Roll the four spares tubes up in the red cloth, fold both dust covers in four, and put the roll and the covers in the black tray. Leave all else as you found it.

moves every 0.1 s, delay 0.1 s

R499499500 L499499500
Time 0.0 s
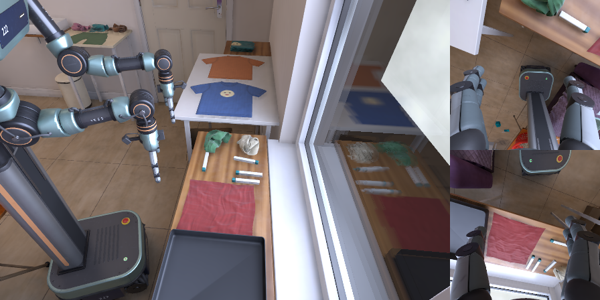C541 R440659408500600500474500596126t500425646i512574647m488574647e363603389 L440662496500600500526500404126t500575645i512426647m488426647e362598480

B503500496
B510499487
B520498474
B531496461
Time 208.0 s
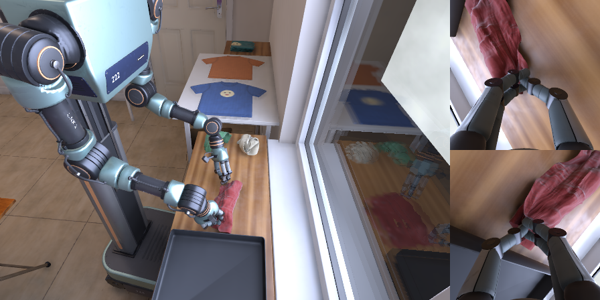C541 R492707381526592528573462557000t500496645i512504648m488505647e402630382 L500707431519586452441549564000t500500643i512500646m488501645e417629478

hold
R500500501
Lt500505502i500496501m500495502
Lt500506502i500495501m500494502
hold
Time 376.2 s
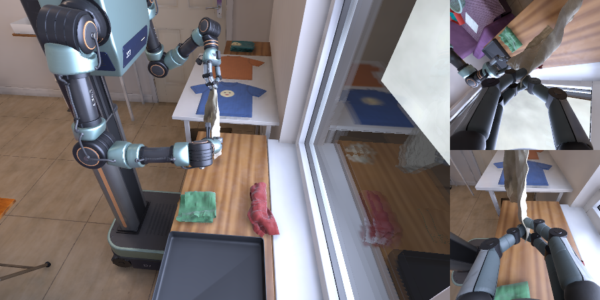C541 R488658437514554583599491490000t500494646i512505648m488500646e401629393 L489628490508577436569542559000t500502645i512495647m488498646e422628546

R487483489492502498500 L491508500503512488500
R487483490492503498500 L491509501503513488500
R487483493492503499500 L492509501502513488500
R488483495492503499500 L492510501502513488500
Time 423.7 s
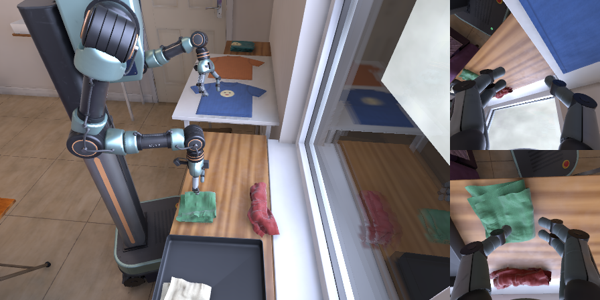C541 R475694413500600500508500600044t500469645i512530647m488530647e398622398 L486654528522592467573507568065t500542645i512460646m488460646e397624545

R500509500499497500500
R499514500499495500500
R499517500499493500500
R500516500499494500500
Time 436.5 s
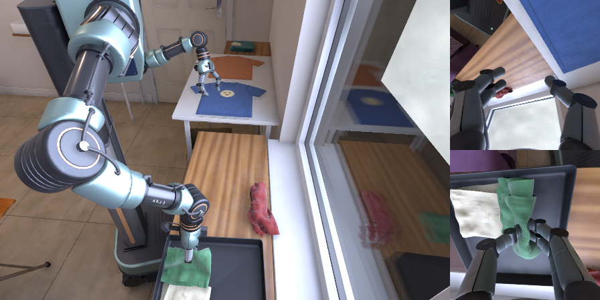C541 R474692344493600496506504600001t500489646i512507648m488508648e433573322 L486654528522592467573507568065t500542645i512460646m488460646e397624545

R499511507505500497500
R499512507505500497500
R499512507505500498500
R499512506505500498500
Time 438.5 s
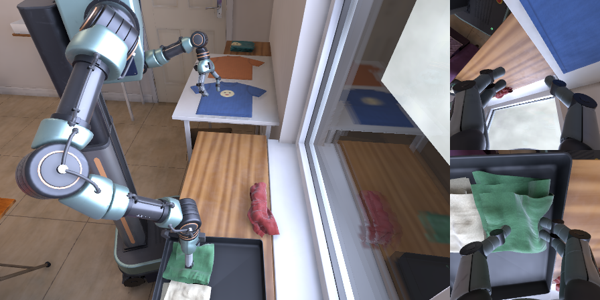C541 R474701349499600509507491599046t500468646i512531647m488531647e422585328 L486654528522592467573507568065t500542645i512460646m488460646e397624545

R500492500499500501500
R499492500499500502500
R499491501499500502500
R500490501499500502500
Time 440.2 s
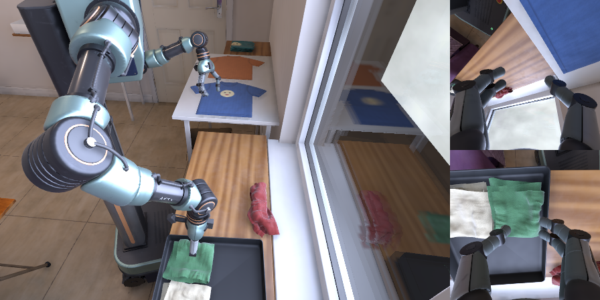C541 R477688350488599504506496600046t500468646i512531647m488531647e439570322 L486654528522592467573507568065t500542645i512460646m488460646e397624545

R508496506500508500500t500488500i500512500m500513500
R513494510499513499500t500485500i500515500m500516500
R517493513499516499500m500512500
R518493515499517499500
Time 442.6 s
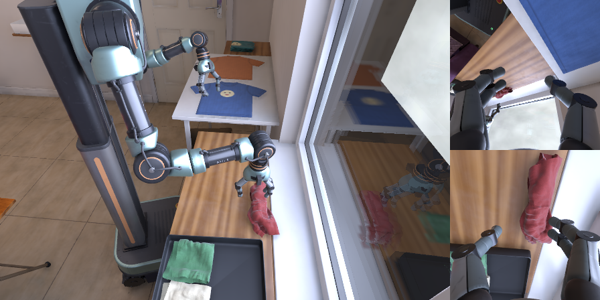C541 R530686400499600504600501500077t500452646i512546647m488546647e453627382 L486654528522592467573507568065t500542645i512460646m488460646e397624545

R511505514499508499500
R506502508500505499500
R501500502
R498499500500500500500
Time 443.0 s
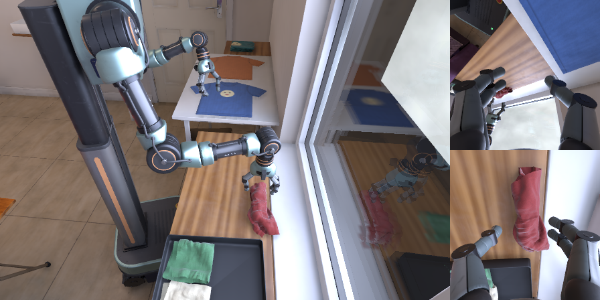C541 R534688404500600503600500491077t500452646i512546647m488546647e455627387 L486654529522592467573507568065t500542645i512460646m488460646e397624545

hold
R500500500
R501505500
R501510501
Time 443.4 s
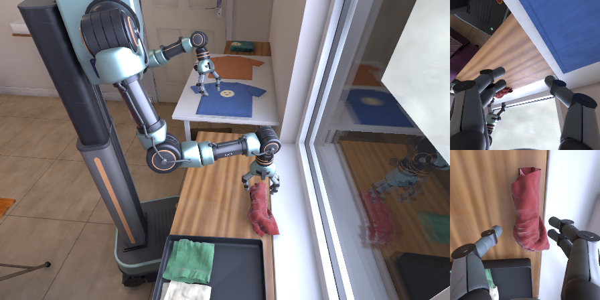C541 R534688404500600503600500492077t500452646i512546647m488546647e456627387 L486654528522592467573507568065t500542645i512460646m488460646e397624545

R501516501
R502519502
R502519501
R502518501
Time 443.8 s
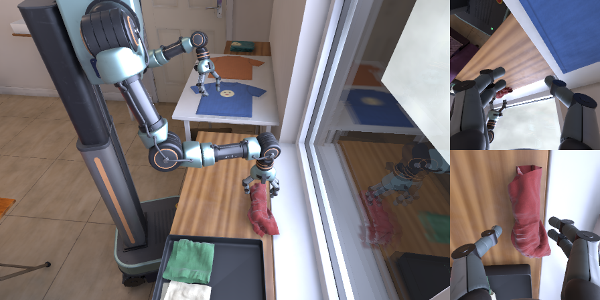C541 R535696405500600503600500492077t500452646i512546647m488546647e457627389 L486654528522592467573507568065t500542645i512460646m488460646e397624545

R500516501
R499514500
R499513499
R499512499
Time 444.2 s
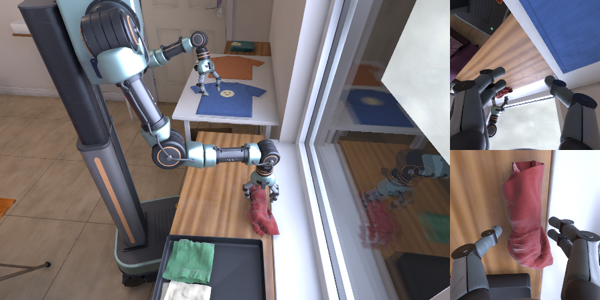C541 R535703405500600503600500492077t500452646i512546647m488546647e459626391 L486654528522592467573507568065t500542645i512460646m488460646e397624545

R499510500
R500509500
R500506500
R499504499
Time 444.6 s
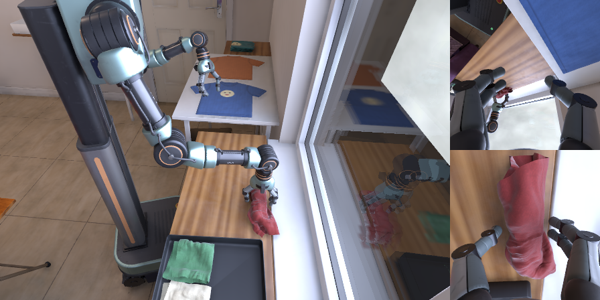C541 R535708405500600503600500492077t500452646i512546647m488546647e460626392 L486654528522592467573507568065t500542645i512460646m488460646e397624545

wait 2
R499499500
hold
Rt500504500i500496500m500496500
Rt500512500i500488500m500488500
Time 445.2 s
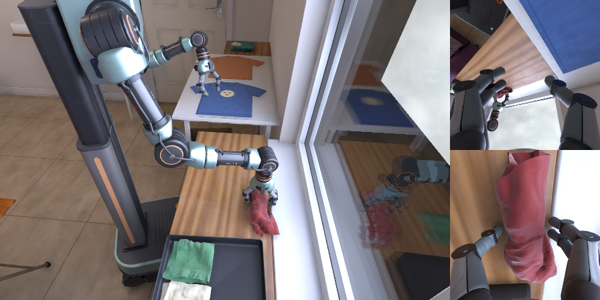C541 R535709405500600503600500492076t500453646i512546647m488546647e460626392 L486654528522592467573507568065t500542645i512460646m488460646e397624545

Ri500488500
Rt500511500i500488500m500488500
Rt500512500i500488500m500488500
Rt500512500i500488500m500488500
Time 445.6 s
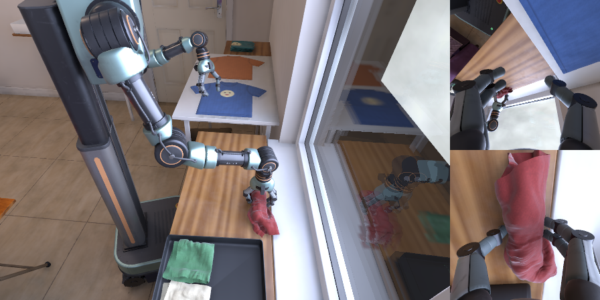C541 R535709405500600503600500492052t500465646i512534647m488534647e460626392 L486654528522592467573507568065t500542645i512460646m488460646e397624545

Rt500512500i500488500m500487500
Rt500503499i500498499m500497499
Rt500508498i500494498m500493498
Rt500513496i500491497m500490497
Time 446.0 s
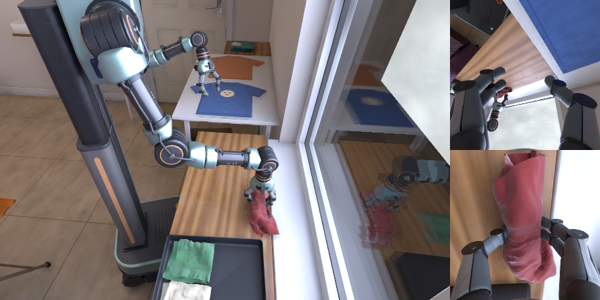C541 R535708405500600503600500492048t500467646i512531647m488532648e460626392 L486654528522592467573507568065t500542645i512460646m488460646e397624545

Rt500514497i500489498m500489498
Rm500489498
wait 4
R499500499
hold
hold
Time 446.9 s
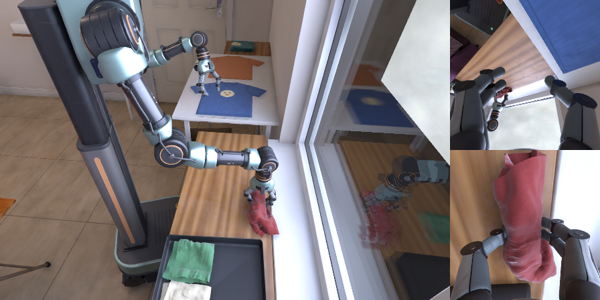C541 R535709405500600503600500492047t500467646i512531647m488532647e460626392 L486654528522592467573507568065t500542645i512460646m488460646e397624545

hold
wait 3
R499498500500500498500
R498495500500500497500
R498492500500500495500t500513497
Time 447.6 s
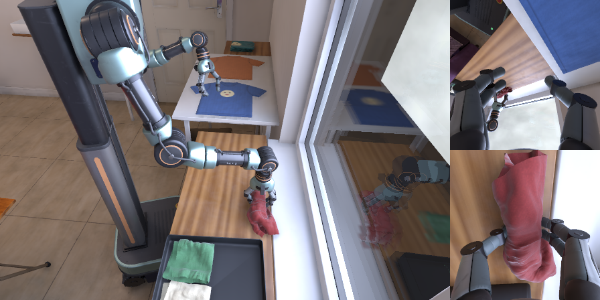C541 R535708405502600503600498492046t500468646i512531647m488531647e458627392 L486654528522592467573507568065t500542645i512460646m488460646e397624545

R498490499500500493500
R496489500499500492500
R496488500499500491500
R497488500500500490500
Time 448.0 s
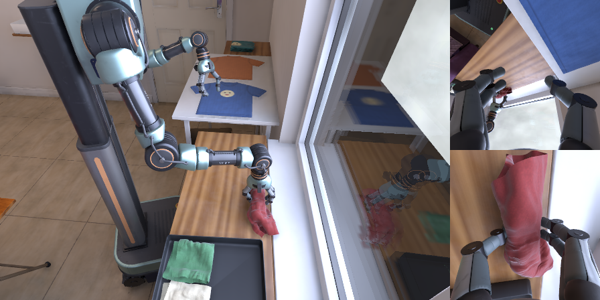C541 R534704405512599502599488492046t500468646i512531647m488531647e449629390 L486654528522592467573507568065t500542645i512460646m488460646e397624545

R497488499500500488500
R496487499499501487500
R495487499499501487500
R495488499499500486500
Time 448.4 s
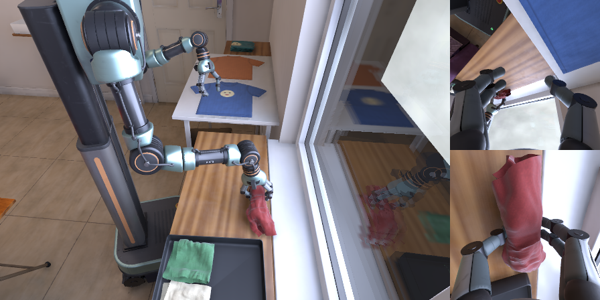C541 R533699405530595501595470491045t500468646i512531647m488531647e438630387 L486654528522592467573507568065t500542645i512460646m488460646e397624545

R495488499499500486500
R495488499499500486500
R496488498499500486500
R496488497499500486500
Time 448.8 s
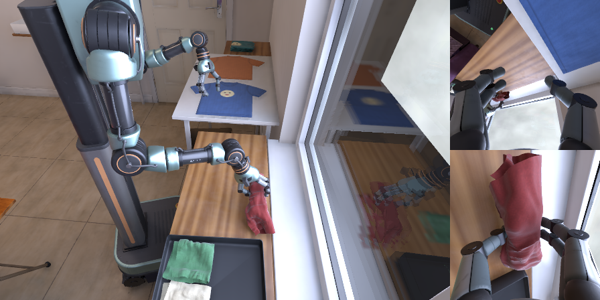C541 R532693404551586499585449492045t500468646i512531647m488531647e426629386 L486654528522592467573507568065t500542645i512460646m488460646e397624545

R495488496500500486500
R495489495500501486500
R496489494499501487500
R496489493499500487500
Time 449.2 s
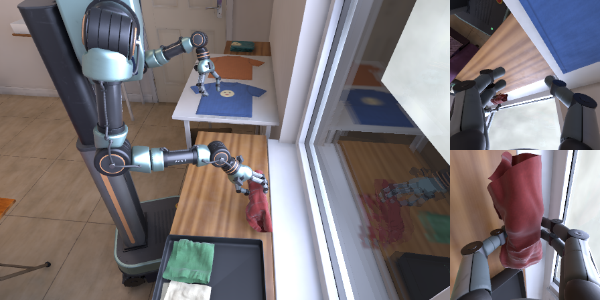C541 R531689403566575498575434492045t500468646i512530647m488531647e416627385 L486654528522592467573507568065t500542645i512460646m488460646e397624545

R496488492499500486500
R495489491499500486500
R495489491499500487500
R496491492499500489500
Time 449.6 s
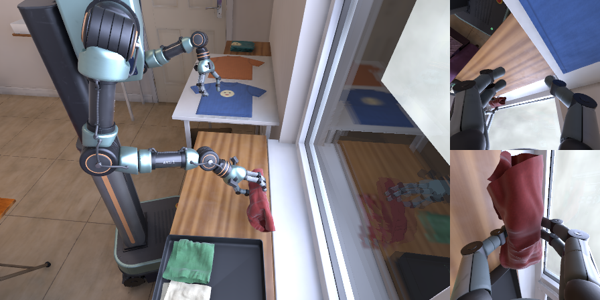C541 R530684399579561496560421494045t500468646i512530647m488531647e409625382 L486654528522592467573507568065t500542645i512460646m488460646e397624545

R497493494500500492500
hold
hold
hold
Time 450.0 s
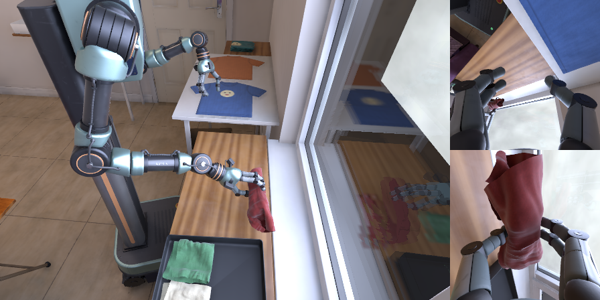C541 R529682397585553496553415494045t500468646i512530647m488530647e407624381 L486654528522592467573507568065t500542645i512460646m488460646e397624545

hold
hold
hold
hold
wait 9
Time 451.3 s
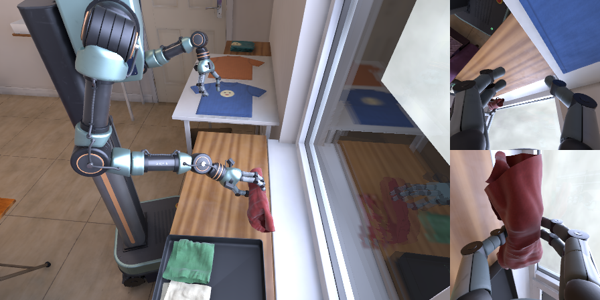C541 R529682398585553496553415494045t500468646i512530647m488530647e407624381 L486654528522592467573507568065t500542645i512460646m488460646e397624545

hold
hold
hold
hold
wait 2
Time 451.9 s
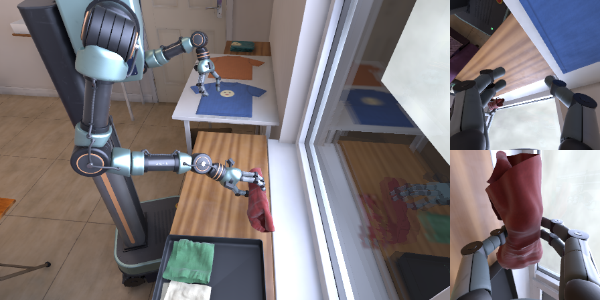C541 R529682398585553496553415494045t500468646i512530647m488530647e407624381 L486654528522592467573507568065t500542645i512460646m488460646e397624545

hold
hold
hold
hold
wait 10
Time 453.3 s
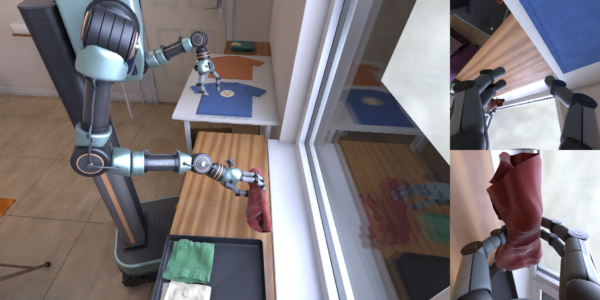C541 R529682398585553496553415494045t500468646i512530647m488530647e407624381 L486654528522592467573507568065t500542645i512460646m488460646e397624545

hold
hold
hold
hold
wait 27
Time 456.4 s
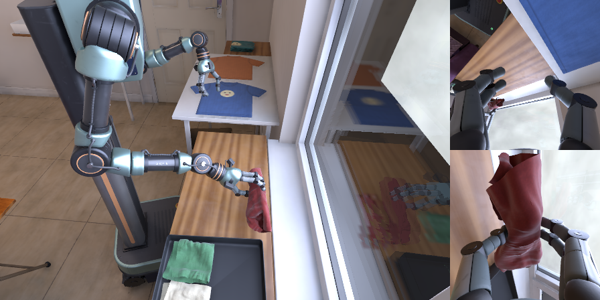C541 R529682398585553496553415494045t500468646i512530647m488530647e407624381 L486654528522592467573507568065t500542645i512460646m488460646e397624545

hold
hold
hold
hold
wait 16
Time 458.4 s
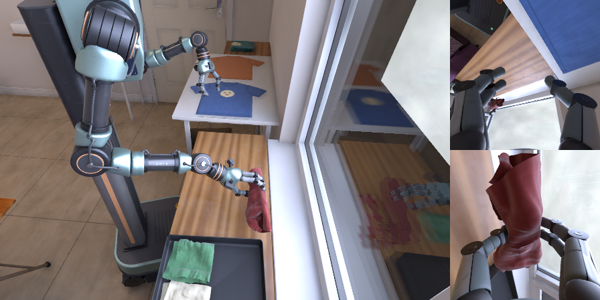C541 R529682398585553496553415494045t500468646i512530647m488530647e407624381 L486654528522592467573507568065t500542645i512460646m488460646e397624545

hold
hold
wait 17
R499498492500500501500
R498497483500500504500
